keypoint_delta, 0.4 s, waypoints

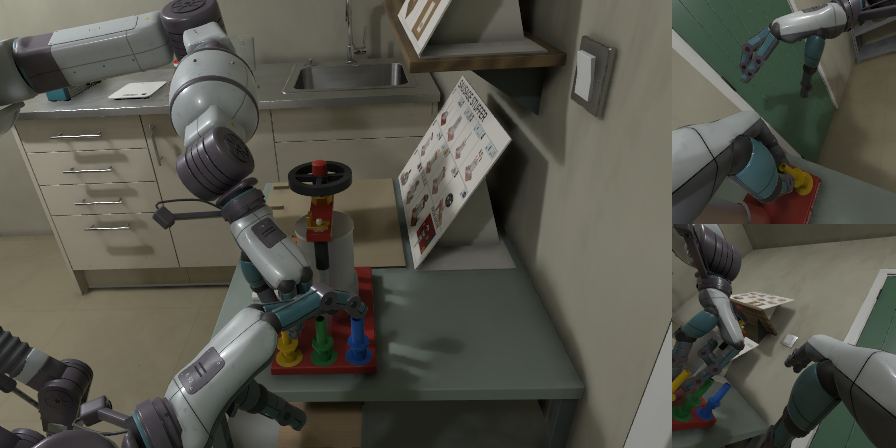R -43 406 394, 68 59 44, 44 -80 40, 119, tips 21 -14 152, 30 130 154, 6 130 154. L -97 483 546, 7 100 -1, -75 6 66, 2, tips 22 -41 153, 25 -71 155, 8 -56 79. Base. Camera 1419, -3 51 86, 100 6 0

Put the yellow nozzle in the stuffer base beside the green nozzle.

R500500500t500500500i500500500m500500500 L497476502492500507509498493t500509500i498490500m500502504 B500500500
